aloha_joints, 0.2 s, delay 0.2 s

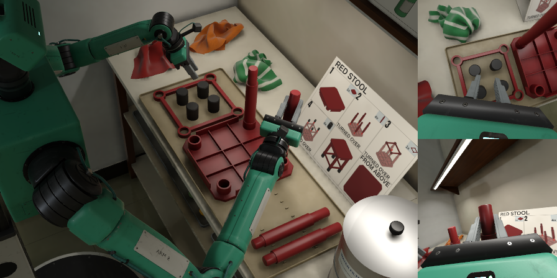R joints 36 31 -41 94 -142 -4 10, 747 -107 291, 75 59 29, 63 -78 -5, 29. L joints 33 41 -25 107 -130 88 7, 634 295 150, 41 -20 -89, -43 -90 0, 32. Torso joints 679. Base. Camera -1 -1039 1378, 32 61 -73, 89 -46 0
[0.568, 0.722, -0.437, 1.864, -2.262, 1.534, 0.124, 0.29, 0.633, 0.533, -0.715, 1.634, -2.475, -0.075, 0.178, 0.26, 0.679, 0.000, 0.000, 0.000]

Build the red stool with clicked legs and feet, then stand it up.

[0.569, 0.722, -0.436, 1.865, -2.261, 1.535, 0.125, 0.29, 0.668, 0.562, -0.858, 1.537, -2.460, -0.360, 0.167, 0.00, 0.679, 0.000, 0.000, 0.000]
